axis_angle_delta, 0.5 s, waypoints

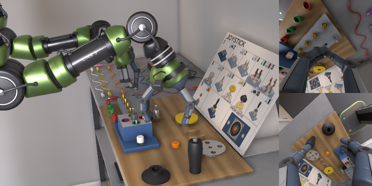R 519 -279 181, -7 3 -100, -86 50 7, 76, tips 0 -47 146, 12 46 147, -12 46 147. L 534 177 104, 25 -8 -97, 73 67 13, 0, tips 0 8 145, 12 -3 145, -12 -9 147. Base. Camera 272 -1111 601, 20 91 -37, 97 -23 -6

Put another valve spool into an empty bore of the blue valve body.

right position: 0.0 0.0 0.0; rotation: 0.21 -0.48 -0.85 0.1; gripper: 7.7; thumb: 0.0 0.0 0.0; index: 0.0 0.0 0.0; middle: 0.0 0.0 0.0
left position: -7.8 -17.3 3.3; rotation: -0.38 0.02 0.92 5.5; thumb: 0.0 -0.3 -0.2; index: 0.0 0.1 0.0; middle: 0.0 0.7 -0.3
base: 0.0 0.0 0.0
